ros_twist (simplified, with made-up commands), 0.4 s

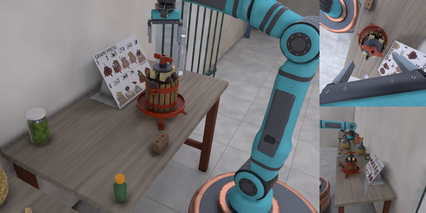R 580 57 376, 0 0 -100, 57 82 0, 110. Camera -298 899 837, 61 -58 -55, -67 -74 4

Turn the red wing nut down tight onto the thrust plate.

twist: {linear: {x: 0.003, y: 0.000, z: 0.018}, angular: {x: 0.00, y: 0.00, z: 0.01}}
gripper: {position: 0.110}
